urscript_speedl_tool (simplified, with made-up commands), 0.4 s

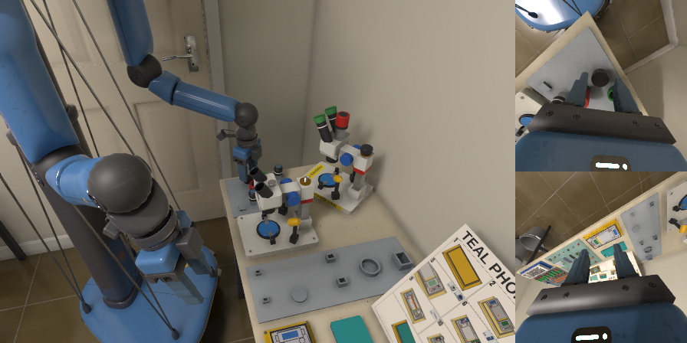R -105 502 311, 32 95 -5, 14 0 99, 44. L -42 756 879, 0 100 0, 52 0 85, 47. Base. Camera 801, -1 65 76, 100 1 0

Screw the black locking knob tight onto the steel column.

right: speedl(in_tool([0.000, 0.000, 0.000, 0.00, 0.00, 0.00]), a=5)
right: rq_move(136)
left: speedl(in_tool([-0.002, -0.003, 0.050, 0.00, 0.00, 0.01]), a=5)
left: rq_move(129)
set_base([0.000, 0.000, 0.000])
